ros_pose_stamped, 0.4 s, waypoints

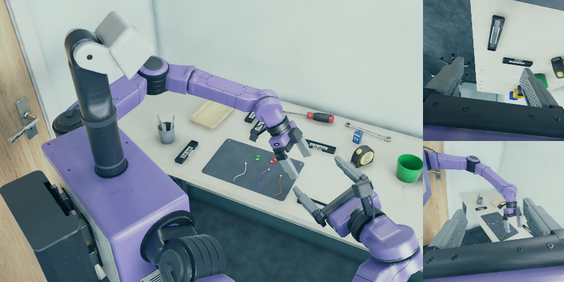R 369 -278 430, 20 98 -7, 91 -16 38, 94. L 601 -30 153, 22 -51 -83, 92 39 1, 94. Base. Camera -192 -686 1104, 45 62 -65, 79 -61 -3
right_pose: {position: {x: 0.3687, y: -0.2782, z: 0.4304}, orientation: {x: -0.465, y: -0.564, z: -0.603, w: 0.319}}
right_gripper: {position: 0.0940}
left_pose: {position: {x: 0.6015, y: -0.0299, z: 0.1527}, orientation: {x: 0.528, y: 0.799, z: -0.156, w: 0.242}}
left_gripper: {position: 0.0940}
base: {forward: 0.0000, left: 0.0000, turn_left: 0.000}

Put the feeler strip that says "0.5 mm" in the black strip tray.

right_pose: {position: {x: 0.3689, y: -0.2782, z: 0.4303}, orientation: {x: -0.466, y: -0.564, z: -0.603, w: 0.319}}
left_pose: {position: {x: 0.6022, y: -0.0289, z: 0.1574}, orientation: {x: 0.529, y: 0.799, z: -0.157, w: 0.241}}
base: {forward: -0.0003, left: 0.0000, turn_left: 0.000}
